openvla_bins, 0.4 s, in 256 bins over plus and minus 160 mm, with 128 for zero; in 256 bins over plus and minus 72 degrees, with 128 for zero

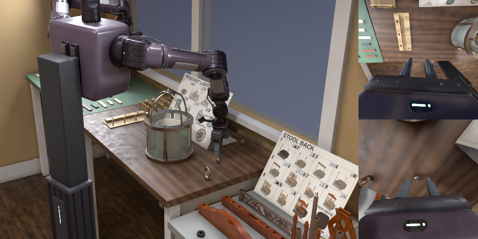R 179 148 2092, 0 92 38, 33 -36 87, 42. L -276 -284 2325, 1 93 37, 44 33 -83, 32. Base. Camera 990, 0 -92 -38

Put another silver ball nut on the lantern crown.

128 128 128 128 128 128 97 128 128 127 128 128 128 75 128 128 128
